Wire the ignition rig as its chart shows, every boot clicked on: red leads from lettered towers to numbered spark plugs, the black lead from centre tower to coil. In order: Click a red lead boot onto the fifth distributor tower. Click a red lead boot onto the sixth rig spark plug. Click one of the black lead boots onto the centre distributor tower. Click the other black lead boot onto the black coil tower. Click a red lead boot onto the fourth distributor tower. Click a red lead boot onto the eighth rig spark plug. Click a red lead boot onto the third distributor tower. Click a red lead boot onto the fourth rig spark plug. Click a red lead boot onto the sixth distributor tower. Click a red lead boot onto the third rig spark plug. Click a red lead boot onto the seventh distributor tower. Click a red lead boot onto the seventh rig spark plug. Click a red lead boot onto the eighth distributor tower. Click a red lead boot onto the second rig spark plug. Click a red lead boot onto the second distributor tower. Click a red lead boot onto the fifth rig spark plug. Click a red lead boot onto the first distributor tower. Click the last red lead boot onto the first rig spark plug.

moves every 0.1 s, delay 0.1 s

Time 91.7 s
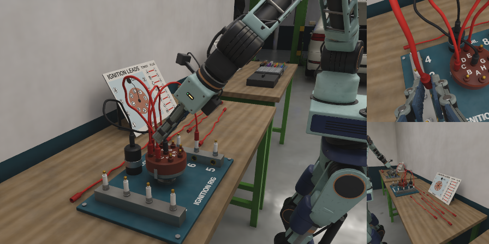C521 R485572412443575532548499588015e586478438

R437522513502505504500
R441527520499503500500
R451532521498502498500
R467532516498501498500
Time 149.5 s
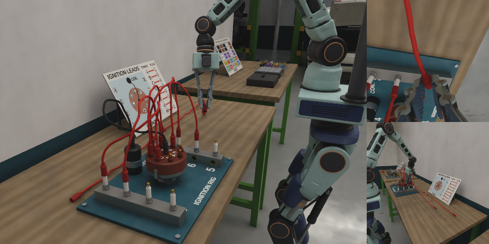C521 R523580504501596471600501507015e589459528

R524480456528479505500
R513481453527478508500
R499482448524476510500
R486484447520476510500
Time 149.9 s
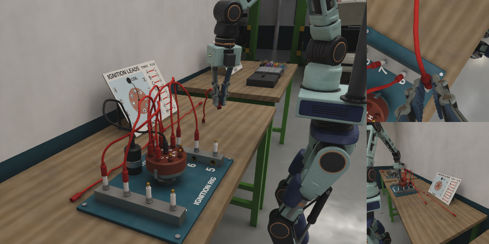C521 R531572484494599512592501539015e602455511

R473489449518476511500
R464495449516476512500
R458505454515478515500
R456516459515480517500
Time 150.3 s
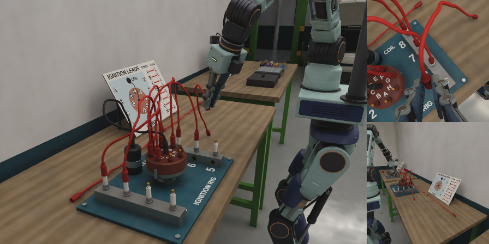C521 R519568463472591531573499568015e599462494

R461529468514483519500
R468538477512486518500
R480537487507491512500
R491532495503496506500
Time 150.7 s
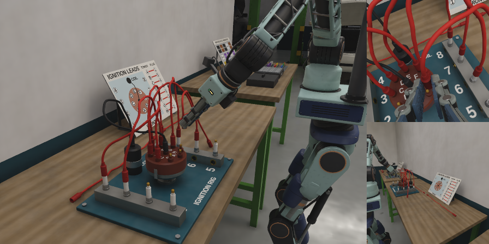C521 R503580450444573539556499583015e597478474

R497522500
R500513502
R500505502
R500502501
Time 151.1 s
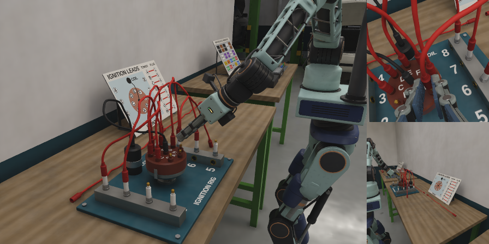C521 R502588450441571538555500584015e596484468

hold
hold
R500505501
R500511501
R499513500
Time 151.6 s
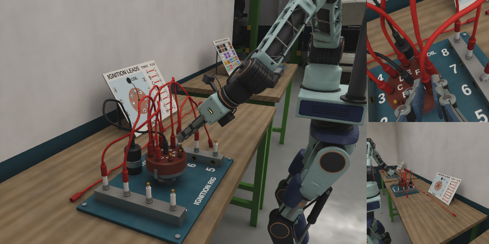C521 R502589450441571538555500584015e596485468

R499511499
R500513501
R500514501500499500500
R500513501
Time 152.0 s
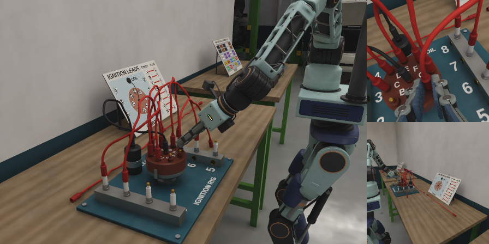C521 R502593450440570539555500584015e595488466

R500513501
R499510501
hold
R499508501
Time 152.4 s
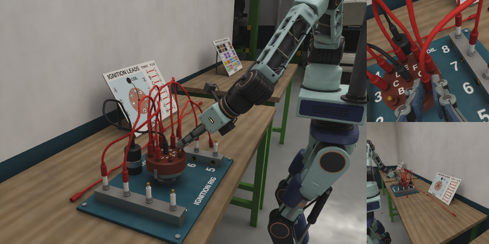C521 R502595450439569538554501584015e596489465

R499505501
R499502501
R499500501
R499499501
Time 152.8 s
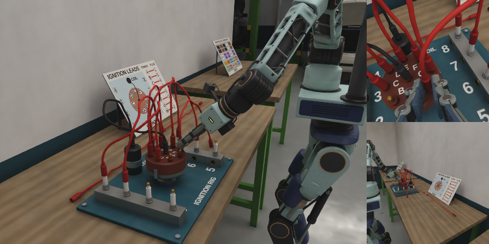C521 R502595450440570538554500584015e595488465

hold
hold
R500499501500501500514
R500499501500501500509
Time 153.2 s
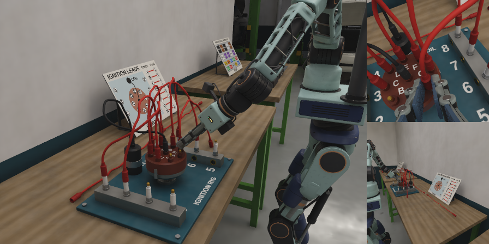C521 R502595450440571538554500584015e595488466

R500499501500500500500
hold
hold
hold
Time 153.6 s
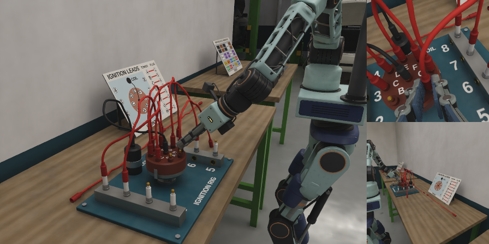C521 R502594450440571538554500584015e595488466

hold
R500501499
R501500498
R503497498
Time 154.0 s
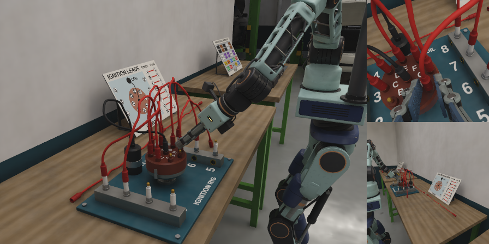C521 R502594450440571538554500584024e595488466

R507493496
R511488493
R517481491
R523474490500499500500
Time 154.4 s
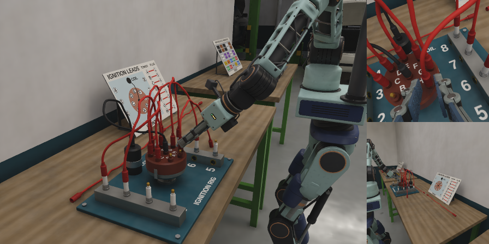C521 R505591448440571538554500584024e597486466

R525473495500496499500
R522477506499493498500
R516486519499489498500
R507496531499487497500
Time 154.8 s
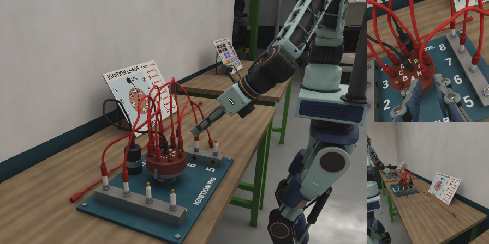C521 R514581446439572534549500587024e605475472

R502504533499487497500
R499506527500490497500
R500505516500494498500
R499502507
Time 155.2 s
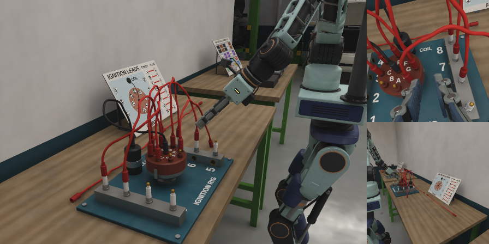C521 R516581459437574521532500595024e609465482

R500500502
hold
hold
hold
hold
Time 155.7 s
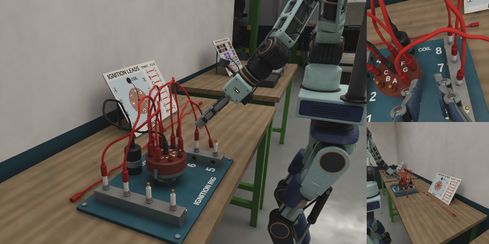C521 R516581461437575520530500595024e609464483

B496505500
B489513500
B482521500
B478524500
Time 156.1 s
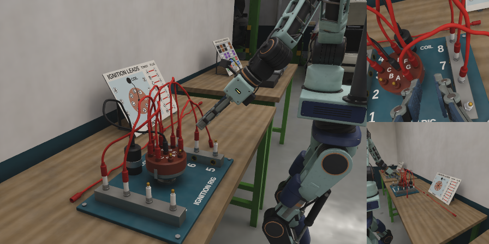C521 R518581457437575520530500595024e610464480

B479524500
B484518500
B491510500
hold
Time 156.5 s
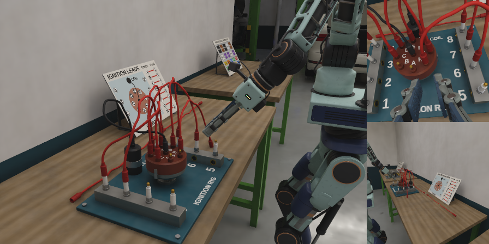C521 R521581444437575520530500595024e613464467

hold
hold
hold
hold
R500500504499499498500
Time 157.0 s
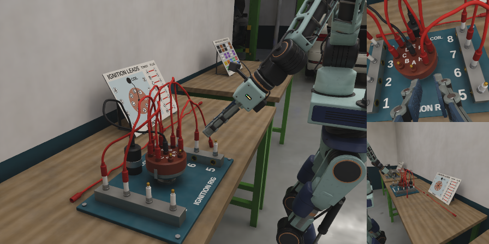C521 R521581445437575520530500595024e614464467

R500501508499497496500
R501501516498495492500
R502500523497492488500
R503497532497490485500
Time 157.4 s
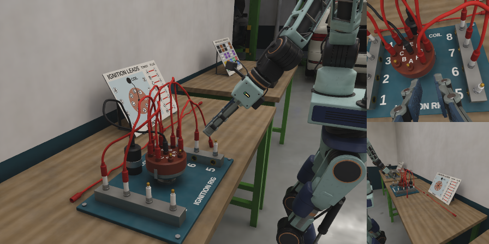C521 R522582448441579516526500597024e612462472

R506494538497489484500
R509490543498487485500
R514486548499484486500
R519486551500482488500
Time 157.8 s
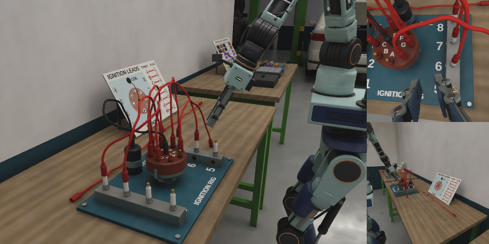C521 R524579464458590505510500599024e608455493

R521489550500478491500
R521494546501475492500
R519501544502471493500
R517509542503469494500
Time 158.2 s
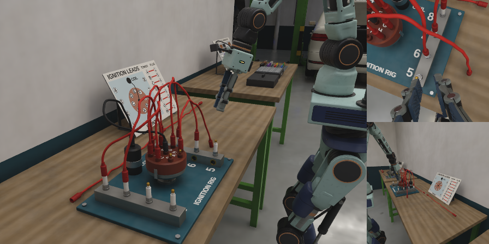C521 R533574485471595494479500598024e616450511

R514518543502468496500
R510525544501467499500
R503534543497471503500
R495541539493478507500
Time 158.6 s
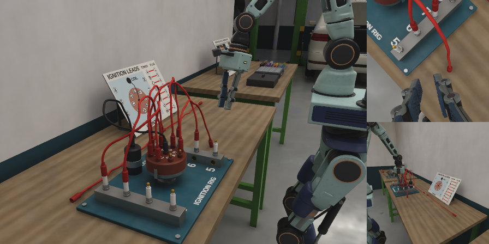C521 R539581503481597484436500577024e614451522

R489546533490485509500
R485546524488492510500
R487535513490497509500
R492519505
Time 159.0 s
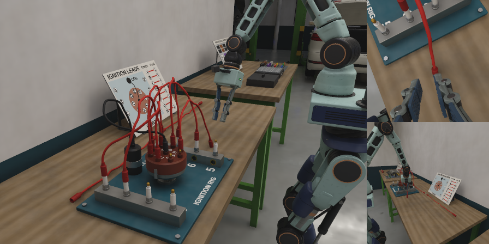C521 R535600517476591466420502560024e601464551

R497506499
hold
hold
hold
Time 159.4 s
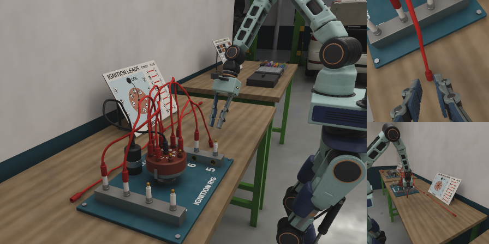C521 R533605518472588462419500559024e600471560

R500508500
R500517500499500501500
R499526499
R498530498
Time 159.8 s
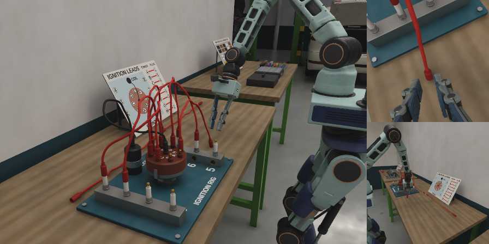C521 R533609518472588461419500559024e598474563

R495528493
R493520490
R494513491
R495507494
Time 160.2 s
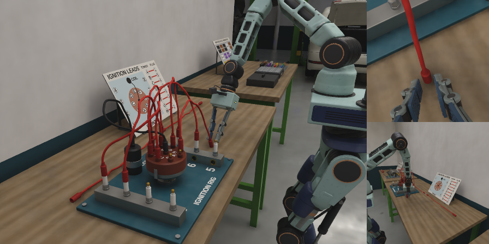C521 R531620515472587461419500559024e590484567

R497503497
hold
hold
R501500500500500500476
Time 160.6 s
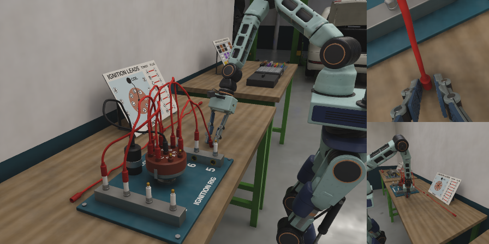C521 R530622514471588461419500559024e588485566

hold
hold
hold
hold
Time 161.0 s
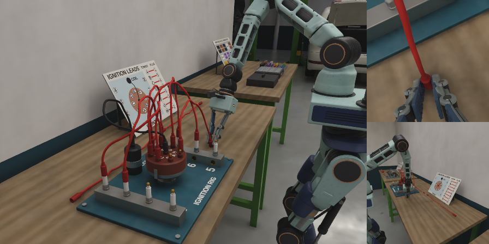C521 R530622514471588461419500559015e588485567

hold
hold
hold
R500495500
R500489499
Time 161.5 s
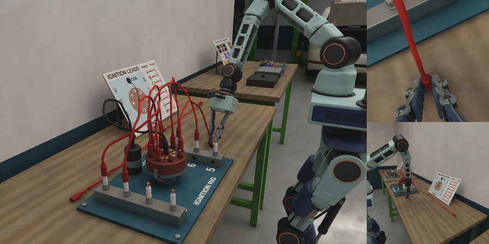C521 R530622514471588461419500559015e588485566

R499479498
R498468495
R496456487501498499500e514461464
R494449478502497498500e515456449
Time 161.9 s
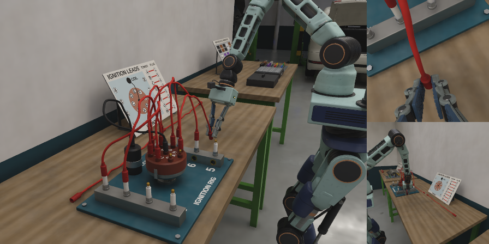C521 R529611512472588461419500559015e592478562

R492446470503497498500e517459444
R491446466503498497500e520466445
R491447463504499497500
R493450460504502497500
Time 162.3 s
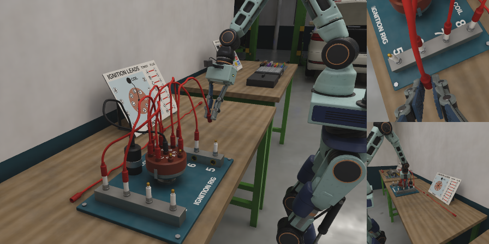C521 R526588499476591465417500556015e599460539

R495454458504506497500
R497457455504511496500
R499462451504518496500
R501469449504524495500
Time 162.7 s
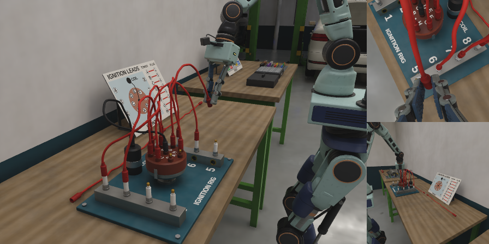C521 R524568481477594474425500566015e609452520

R502477447503528495500
R501485446503530496500
R497494446502531497500
R492500443500531498500
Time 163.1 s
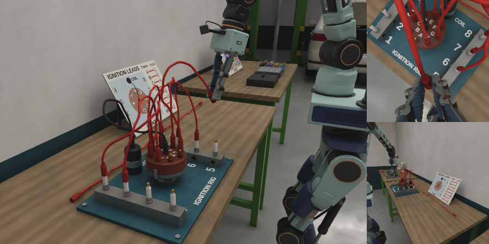C521 R524559458476597489458500591015e610452507

R483507442499526500500
R475512444499520503500
R468516447498515506500
R464519451498510508500
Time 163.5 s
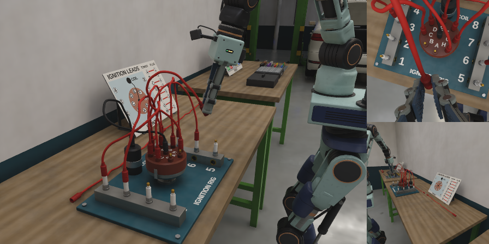C521 R515562434473596499493499600015e598461490

R461521455498507510500
R457524458499506513500
R455528462500507518500
R456531469500508522500
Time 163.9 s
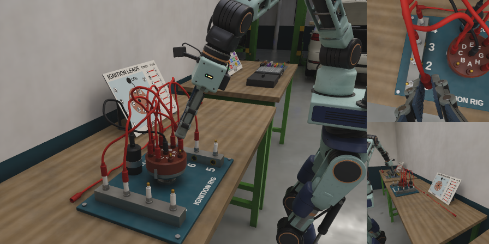C521 R498572415459591503505499600015e588476472

R462535479501509524500
R470538489502509523500
R482536495501506517500
R492528499500502508500
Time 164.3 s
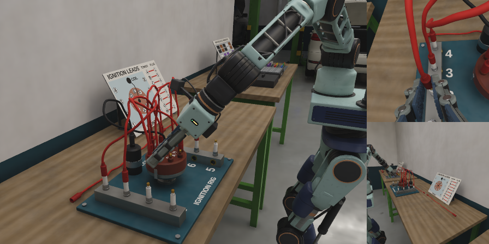C521 R483587407434574513518499598015e589496452

R497519503500501502500
R498513502
R500507501500500500500
R500502502
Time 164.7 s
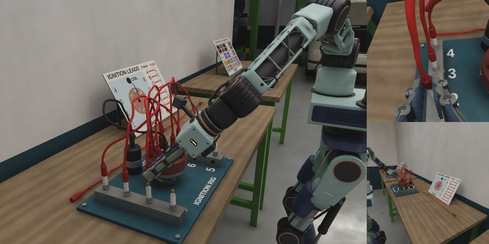C521 R482595406431571514520500598015e590503447

hold
hold
hold
hold
